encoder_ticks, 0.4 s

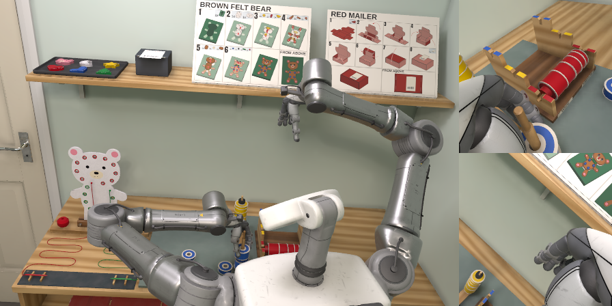R joints 123 59 -62 107 100 -102 78, 533 -90 582, 0 0 -100, 100 0 0, 104, tips 9 -10 133, 25 112 135, 6 113 135, -11 113 131. L joints 72 56 -75 130 68 -54 63, 506 22 128, -33 -17 -93, -76 63 15, 50, tips 13 -16 134, 26 -81 135, 7 -84 136, -11 -46 60. Torso joints 650. Base. Camera -527 322 1058, 87 -19 -46, -18 -98 7
3451,2719,1342,3268,3181,885,2932,104,9,-10,133,25,112,135,6,113,135,-11,113,131,2869,2681,1196,3532,2822,1438,2769,50,13,-16,134,26,-81,135,7,-84,136,-11,-46,60,650,0,0,2048

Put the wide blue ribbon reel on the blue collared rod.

3451,2719,1342,3269,3181,886,2933,104,9,-10,133,25,112,135,7,113,135,-11,113,131,2850,2674,1188,3527,2795,1444,2768,54,13,-14,134,26,-83,135,6,-85,136,-11,-46,60,650,0,0,2048
